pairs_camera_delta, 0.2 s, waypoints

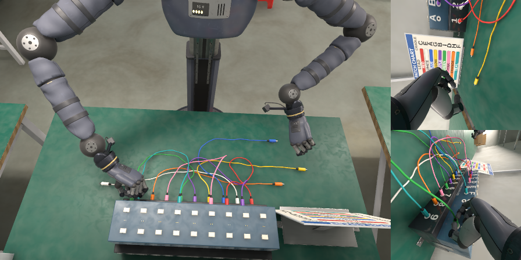R -207 228 823, -2 95 31, 100 2 0, 2, tips 20 35 107, 19 58 106, 6 45 63, -11 43 55, -22 42 50. L 416 66 944, 65 53 54, 29 -83 47, 10, tips 18 -29 106, 17 -65 108, 6 -44 74, -10 -40 66, -21 -39 60. Base. Camera 1760, 2 -49 -87

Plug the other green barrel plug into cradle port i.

R: position x=-4 y=+10 z=-6 rotation rx=-0.2 ry=+0.1 rz=+0.4 grip=-2 thumb thumb_x=-1 thumb_y=+21 thumb_z=-14 index index_x=+4 index_y=-19 index_z=-13 middle middle_x=+0 middle_y=+0 middle_z=+0 ring ring_x=+0 ring_y=+0 ring_z=+0 little little_x=+1 little_y=+0 little_z=-1 | L: position x=+0 y=+1 z=+0 rotation rx=+0.1 ry=+0.0 rz=+0.0 grip=-1 thumb thumb_x=+0 thumb_y=+0 thumb_z=+0 index index_x=+0 index_y=+0 index_z=+0 middle middle_x=+0 middle_y=+0 middle_z=+0 ring ring_x=+0 ring_y=+0 ring_z=+0 little little_x=+0 little_y=+0 little_z=+0 | base forward=+0 left=+0 turn_left=+0.0
